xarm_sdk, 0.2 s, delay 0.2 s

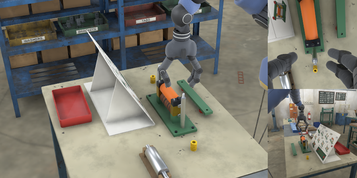R 659 -90 208, 1 0 -100, -93 36 -1, 65, tips 0 -44 177, 15 43 178, -15 43 178. Base. Camera 1438 1012 1034, -40 -75 -54, -87 49 -3
arm.set_servo_cartesian([658.7, -90.3, 208.1, -179.6, 0.4, -111.3])
arm.set_gripper_position(361)
arm.move_thumb(0.0, -44.4, 176.6)
arm.move_index(15.2, 42.9, 178.1)
arm.move_middle(-15.2, 42.7, 177.9)
base.move(0.0, 0.0, 0.0)

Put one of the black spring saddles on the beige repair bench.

arm.set_servo_cartesian([658.2, -95.5, 139.2, -179.4, 0.0, -111.7])
arm.set_gripper_position(364)
arm.move_thumb(0.0, -44.7, 176.6)
arm.move_index(15.2, 43.1, 178.0)
arm.move_middle(-15.2, 43.2, 177.8)
